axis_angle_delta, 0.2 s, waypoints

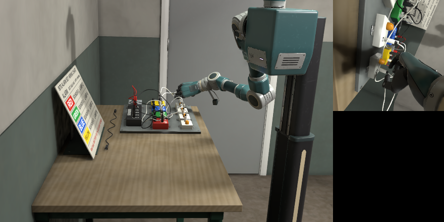R 163 -673 56, 26 -83 -50, 95 31 -2, 11, tips 18 29 107, 18 66 107, 6 44 73, -10 39 64, -21 39 59. Base. Camera 774 1262 591, -26 -92 -29, -97 26 3

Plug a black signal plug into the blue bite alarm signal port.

position: 0.9 1.3 3.3; rotation: 0.97 0.03 -0.25 4.2; gripper: 1.1; thumb: 0.0 0.0 -0.1; index: 0.0 0.1 0.0; middle: 0.0 0.0 0.1; ring: 0.0 0.0 0.1; little: 0.0 0.0 0.1
base: 0.0 0.0 0.0
